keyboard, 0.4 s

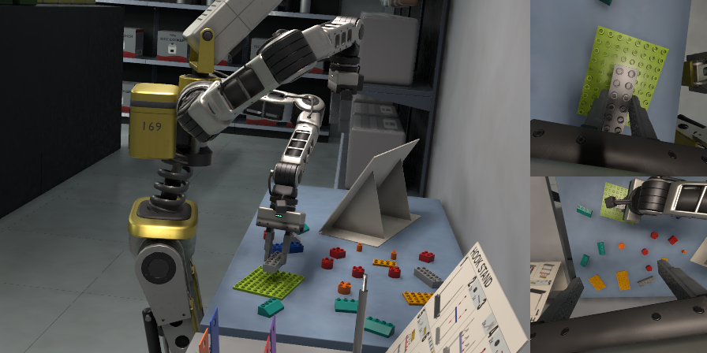R 188 258 1647, 0 100 0, -8 0 100, 110. L 70 614 1693, -7 97 -23, -94 1 33, 30. Base. Camera 675, 2 23 97, 100 -7 0

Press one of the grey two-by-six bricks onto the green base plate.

L> a19 f24 s11 k1 e3 j1 x10
